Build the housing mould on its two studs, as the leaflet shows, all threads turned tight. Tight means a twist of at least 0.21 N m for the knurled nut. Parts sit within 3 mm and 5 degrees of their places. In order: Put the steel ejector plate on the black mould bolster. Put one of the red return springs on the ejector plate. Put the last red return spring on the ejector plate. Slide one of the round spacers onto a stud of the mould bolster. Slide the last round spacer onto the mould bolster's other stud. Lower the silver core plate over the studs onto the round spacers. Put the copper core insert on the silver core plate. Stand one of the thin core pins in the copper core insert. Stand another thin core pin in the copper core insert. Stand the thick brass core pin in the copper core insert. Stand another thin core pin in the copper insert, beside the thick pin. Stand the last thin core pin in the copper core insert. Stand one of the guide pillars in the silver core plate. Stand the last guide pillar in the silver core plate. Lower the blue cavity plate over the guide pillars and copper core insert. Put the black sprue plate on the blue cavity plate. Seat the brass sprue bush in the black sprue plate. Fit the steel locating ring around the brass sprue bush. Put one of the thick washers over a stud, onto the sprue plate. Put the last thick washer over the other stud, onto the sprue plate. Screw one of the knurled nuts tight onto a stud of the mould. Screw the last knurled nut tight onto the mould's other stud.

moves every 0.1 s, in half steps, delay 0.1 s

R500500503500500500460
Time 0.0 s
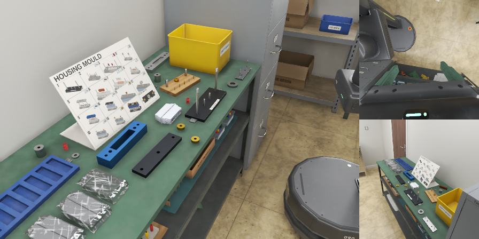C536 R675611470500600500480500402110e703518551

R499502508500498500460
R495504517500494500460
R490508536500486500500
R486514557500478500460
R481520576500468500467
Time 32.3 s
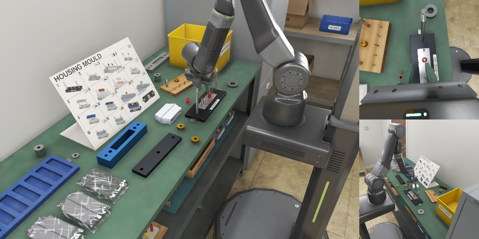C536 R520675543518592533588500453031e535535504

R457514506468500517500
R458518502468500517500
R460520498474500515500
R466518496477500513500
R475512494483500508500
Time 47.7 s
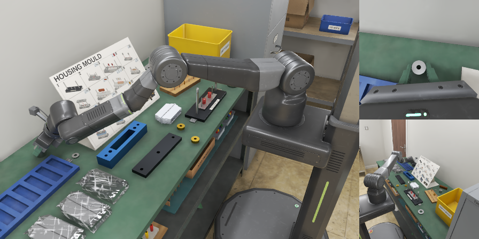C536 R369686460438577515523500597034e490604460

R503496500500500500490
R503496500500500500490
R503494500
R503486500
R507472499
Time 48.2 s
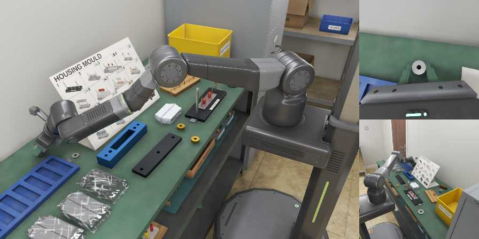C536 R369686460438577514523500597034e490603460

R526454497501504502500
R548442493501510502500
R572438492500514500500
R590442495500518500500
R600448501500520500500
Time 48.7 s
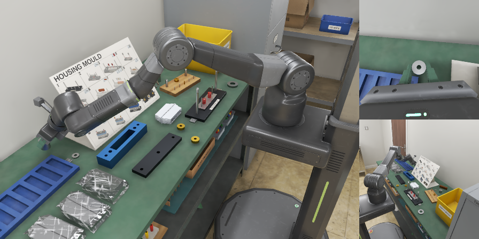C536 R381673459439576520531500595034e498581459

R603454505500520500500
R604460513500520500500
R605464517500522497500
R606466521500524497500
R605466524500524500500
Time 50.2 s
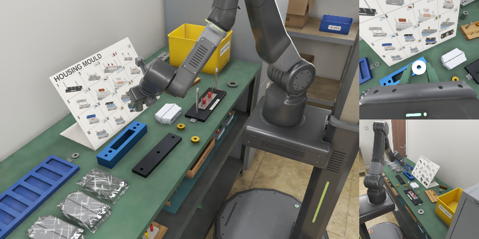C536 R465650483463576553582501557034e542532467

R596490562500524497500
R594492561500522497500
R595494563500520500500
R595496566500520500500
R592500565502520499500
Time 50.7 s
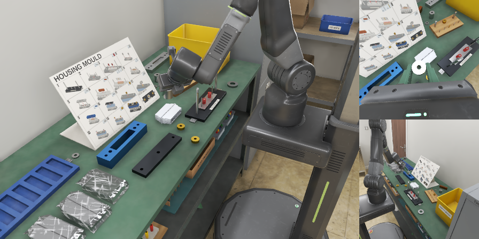C536 R491648500474577559592501540034e554525475

R588502563502518499500
R578502558
R567504549500504500500
R547504534
R529504521
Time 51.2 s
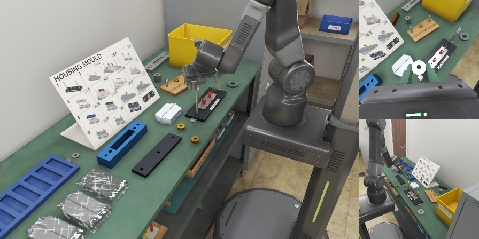C536 R512649516481577561595500530034e562522482

R513500510
hold
hold
hold
hold
R500500500
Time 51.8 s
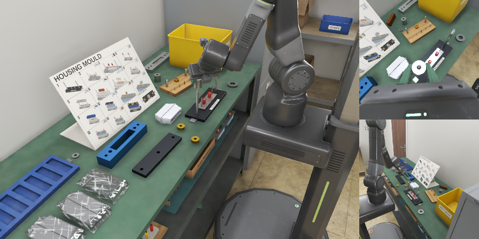C536 R514649518481577561596500530034e562522483

R499502498
hold
hold
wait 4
R501500502500502500500
R501506502
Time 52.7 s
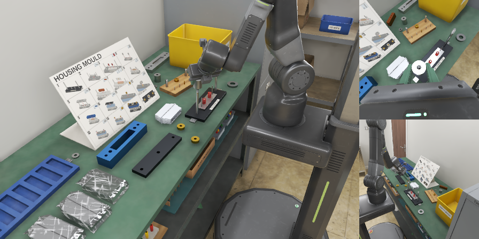C536 R514650517481577561596500529034e561522483

R501510502
R501510502
R500508500
R500508500
R503510500
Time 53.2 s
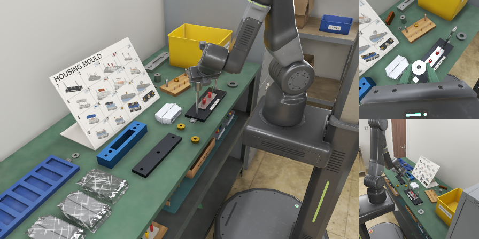C536 R514653517481577561596500529034e557524483

R503510500
R501510502
R500510500
R500508500
R503508500
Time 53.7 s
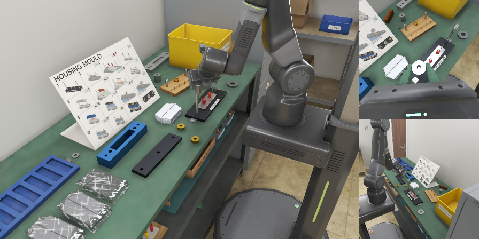C536 R514656518481577561596500529034e553525483

R503508500
hold
hold
hold
hold
R500506500
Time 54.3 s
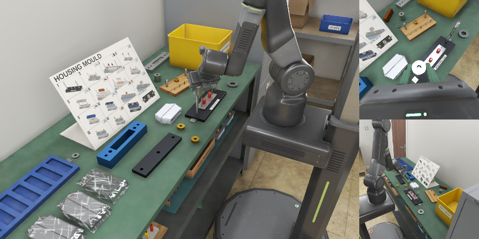C536 R514657518481577561596500529034e551526483

R500516500
R501532502
R501544502
R503552500
R503556500
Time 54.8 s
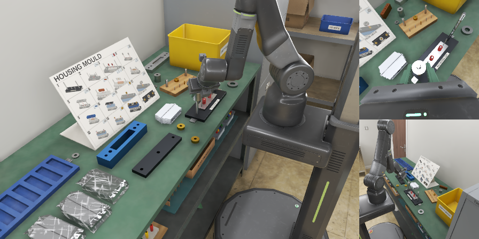C536 R514667518481577562596500529034e537533484

R503556500
R500552500
R502544499
R503534500
R503520500
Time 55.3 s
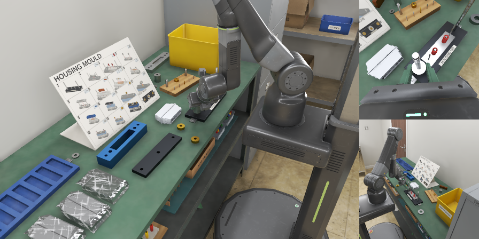C536 R514681518481577561596500529034e519546488

R503510500
R503504500
hold
hold
R503498500
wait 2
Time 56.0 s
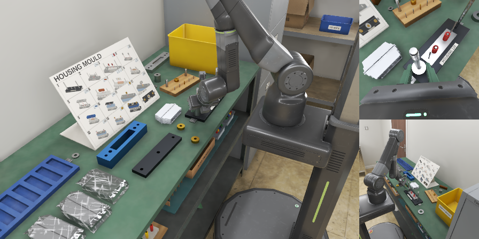C536 R514682518481577561596500529034e518547488

hold
R500500500500500500515
hold
hold
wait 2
R503498500
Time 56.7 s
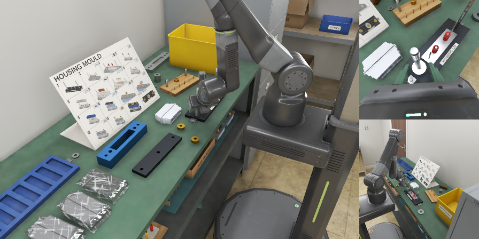C536 R514682518482577561596500529049e518547488

R503496498
R504490492
R506478482
R511460469
R512438463
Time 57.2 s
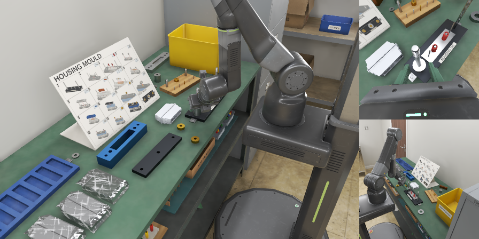C536 R515677514481577561596500529049e524542482

R507416467
R498406481
R487406510
R478414540
R469430565499500498500
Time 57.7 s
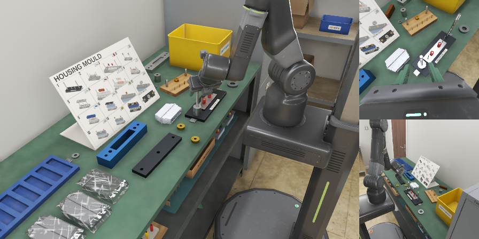C536 R513653513481577561596500529049e557524480

R464450581496500498500
R462466591
R461480596499500498500
R458492596497500500500
R457502594497500500500
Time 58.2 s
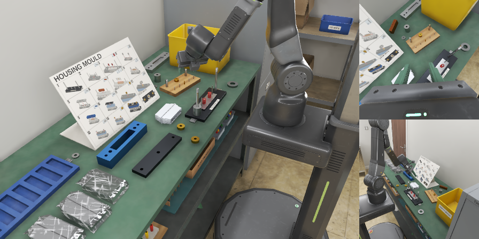C536 R502645537483580558596500529049e561523492

R454510594496500498500
R452518591496500498500
R449526588496500498500
R447532585
R444538582497500500500
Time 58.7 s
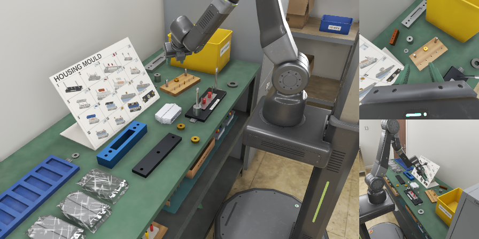C536 R488650561484582554596500528049e546529505

R446546578496500498500
R450554575496498498500
R454562571497500500500
R461568566497500500500
R466572560
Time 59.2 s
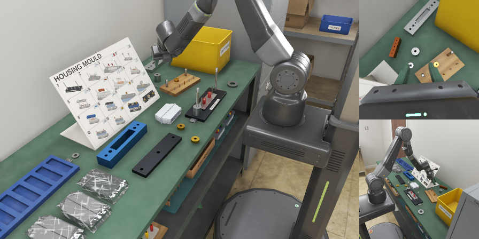C536 R474665582485585551596500529049e529544520

R475568550
R484558538
R493538523
R497522512
hold
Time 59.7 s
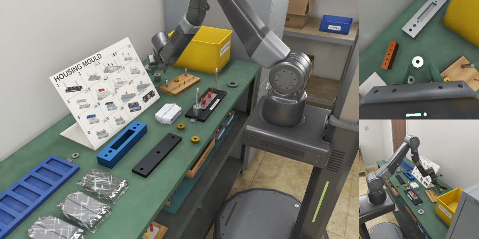C536 R470678592485585551596500529049e521555529

hold
hold
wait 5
R498504501
R494514505
R493526513
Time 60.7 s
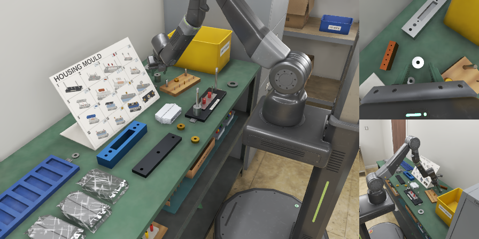C536 R469680592485585551596500529049e520557530

R495530517
R498524514498498501500
R499514508
R498506504
hold
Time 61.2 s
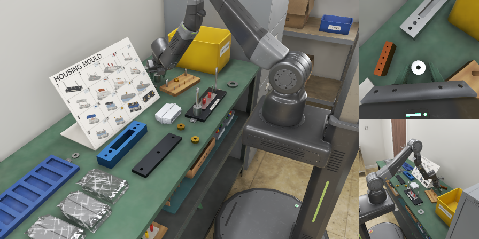C536 R468686596484585550596500530049e518562534

hold
R503498498500500500460
R502498499500500500460
R502498499500500500460
R502498499500500500462
hold
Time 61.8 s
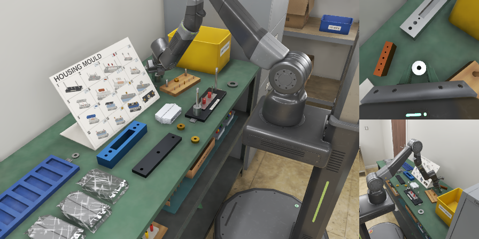C536 R468686596484585550595500530033e518562534

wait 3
R503496498
R505488496
R511478494
R533466484
R557456476501502502500
R578450470501506502500
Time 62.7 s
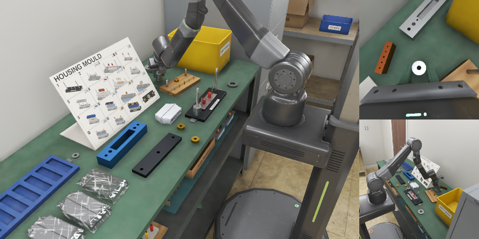C536 R473681593484585550596500530033e524554532

R589448468500512500500
R589448468499522498500
R586448471500532497500
R582450472502538499500
R577450472500540500500
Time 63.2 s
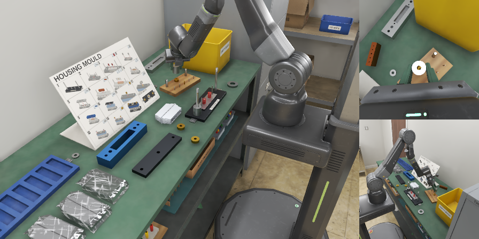C536 R496667585495585553599500510033e538539523

R574450475500540500500
R571452475499538498500
R573454473499538498500
R577454468502538499500
R585462459502538499500
